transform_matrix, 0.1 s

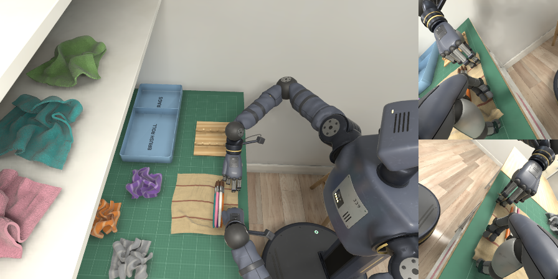R 396 -250 795, 0 2 -100, 17 98 2, 41, tips 15 19 124, 24 75 126, 6 75 125, -10 40 66, -21 39 60. L 427 -64 795, 0 -3 -100, 17 99 -3, 42, tips 15 -19 124, 24 -75 125, 6 -76 125, -10 -40 66, -21 -39 59. Base. Camera 581 355 1840, -8 -62 -78, -99 12 0
right matrix: -0.985 0.173 0.000 0.396 0.173 0.985 0.025 -0.250 0.005 0.024 -1.000 0.795; gripper: 0.041; thumb: 0.015 0.019 0.124; index: 0.024 0.075 0.126; middle: 0.006 0.075 0.125; ring: -0.010 0.040 0.066; little: -0.021 0.039 0.060
left matrix: -0.986 0.166 -0.002 0.427 0.166 0.986 -0.029 -0.064 -0.003 -0.029 -1.000 0.795; gripper: 0.042; thumb: 0.015 -0.019 0.124; index: 0.024 -0.075 0.125; middle: 0.006 -0.076 0.125; ring: -0.010 -0.040 0.066; little: -0.021 -0.039 0.059
base: 0.000 0.000 0.000

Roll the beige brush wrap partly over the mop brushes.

right matrix: -0.985 0.172 -0.001 0.397 0.172 0.985 0.027 -0.247 0.006 0.026 -1.000 0.794; gripper: 0.028; thumb: 0.016 0.031 0.122; index: 0.023 0.069 0.125; middle: 0.006 0.069 0.124; ring: -0.010 0.040 0.064; little: -0.021 0.039 0.058
left matrix: -0.986 0.166 -0.002 0.427 0.166 0.986 -0.029 -0.067 -0.002 -0.029 -1.000 0.795; gripper: 0.035; thumb: 0.015 -0.026 0.123; index: 0.024 -0.072 0.125; middle: 0.006 -0.073 0.124; ring: -0.010 -0.040 0.065
